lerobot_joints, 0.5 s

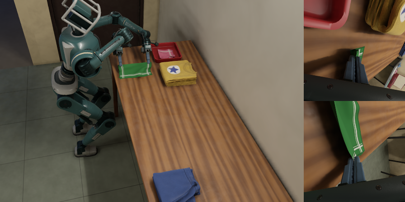R joints 115 -20 -119 91 -56 100 99, 294 -2 51, -3 -71 -70, -5 -70 71, 2. L joints 83 31 -90 87 -64 53 41, 503 -7 49, -3 -70 -72, -3 -72 70, 2. Torso joints 255. Base. Camera 34 -1677 1384, 21 67 -71, 97 -25 5
{"right_j1.pos": 114.8, "right_j2.pos": -20.4, "right_j3.pos": -118.6, "right_j4.pos": 91.4, "right_j5.pos": -55.9, "right_j6.pos": 100.2, "right_j7.pos": 98.7, "right_grip.pos": 2, "left_j1.pos": 83.3, "left_j2.pos": 31.5, "left_j3.pos": -89.8, "left_j4.pos": 86.8, "left_j5.pos": -64.0, "left_j6.pos": 52.8, "left_j7.pos": 41.4, "left_grip.pos": 2, "t1.pos": 255.4, "forward.pos": 0.0, "left.pos": 0.0, "turn_left.pos": 0.0}

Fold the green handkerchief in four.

{"right_j1.pos": 110.8, "right_j2.pos": -24.3, "right_j3.pos": -119.1, "right_j4.pos": 85.3, "right_j5.pos": -57.3, "right_j6.pos": 101.5, "right_j7.pos": 98.5, "right_grip.pos": 0, "left_j1.pos": 81.2, "left_j2.pos": 34.6, "left_j3.pos": -89.6, "left_j4.pos": 87.4, "left_j5.pos": -63.6, "left_j6.pos": 53.1, "left_j7.pos": 38.0, "left_grip.pos": 0, "t1.pos": 256.2, "forward.pos": 0.0, "left.pos": 0.0, "turn_left.pos": 0.0}
